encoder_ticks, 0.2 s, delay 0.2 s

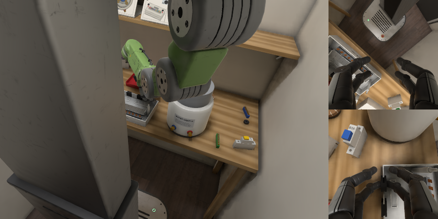R joints -43 19 22 49 111 135 -10, 441 33 827, 0 -43 -90, -100 0 0, 25, tips 19 -21 146, 18 20 147, -18 12 144, -18 -11 143. L joints -4 -61 34 134 128 138 87, 192 190 918, 0 0 -100, -71 71 0, 58, tips 18 37 146, 18 -37 147, -18 -37 146, -18 37 147. Torso joints 773. Base. Camera -253 -234 1442, 70 20 -68, 35 -93 8
1557,2261,2294,2603,3308,3579,1939,25,19,-21,146,18,20,147,-18,12,144,-18,-11,143,2004,1357,2439,3575,3501,3613,3033,58,18,37,146,18,-37,147,-18,-37,146,-18,37,147,773,0,0,2048

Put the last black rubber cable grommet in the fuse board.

1556,2238,2330,2607,3275,3620,1902,26,19,-21,146,18,20,147,-18,-5,137,-18,5,137,2002,1355,2440,3577,3500,3615,3034,58,18,37,147,18,-37,147,-18,-37,146,-18,37,147,772,0,0,2048
